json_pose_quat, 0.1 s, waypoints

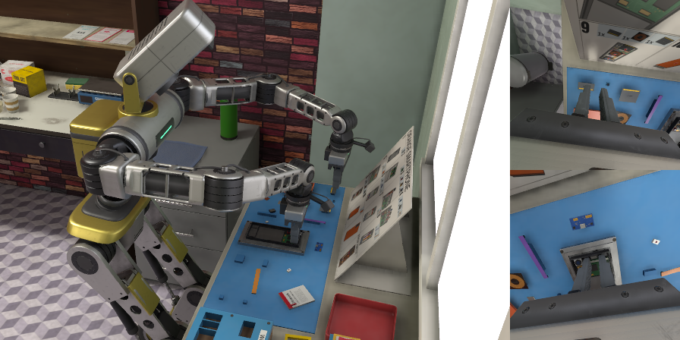R 473 6 28, 0 0 -100, 1 -100 0, 15. L 551 271 55, 0 0 -100, -8 -100 0, 17. Base. Camera 658 -1200 994, -21 82 -53, 97 26 2
{"right": {"position": [0.473, 0.006, 0.028], "rotation": [0.000, -1.000, -0.003, 0.001], "gripper": 0.015}, "left": {"position": [0.551, 0.271, 0.055], "rotation": [0.001, 0.999, -0.041, 0.001], "gripper": 0.017}, "base": [0.000, 0.000, 0.000]}

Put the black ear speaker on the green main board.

{"right": {"position": [0.473, 0.006, 0.034], "rotation": [0.000, -1.000, -0.008, 0.001], "gripper": 0.017}, "left": {"rotation": [0.000, 0.999, -0.042, -0.003]}}
